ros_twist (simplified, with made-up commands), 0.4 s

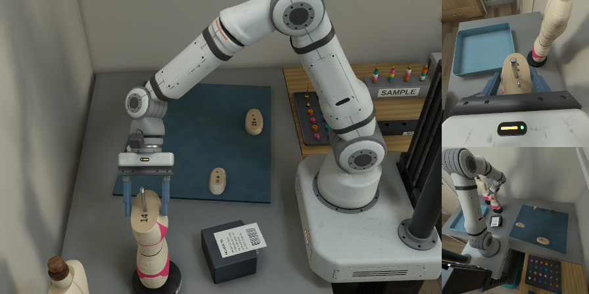R 536 161 282, 2 71 -70, 100 -3 0, 66. Base. Camera 404 871 1153, -2 -72 -70, -100 4 0

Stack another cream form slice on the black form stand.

twist: {linear: {x: 0.000, y: 0.002, z: 0.002}, angular: {x: 0.01, y: 0.00, z: 0.00}}
gripper: {position: 0.080}
cmd_vel: {linear: {x: 0.000, y: 0.000}, angular: {z: 0.000}}
